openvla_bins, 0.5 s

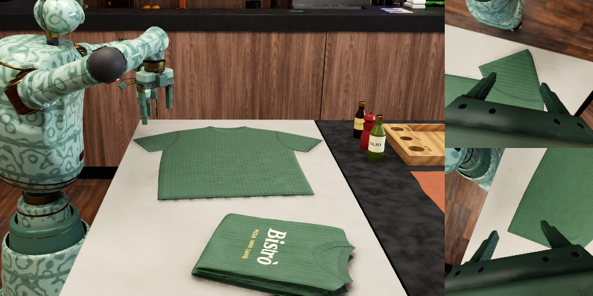R -209 -127 1649, 0 93 37, 73 -25 64, 88. L -297 -120 2039, 0 93 37, -1 -37 93, 91. Base. Camera 728, 0 -93 -36

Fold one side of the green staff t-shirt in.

134 156 117 129 195 155 190 127 132 129 128 128 128 197 128 128 128
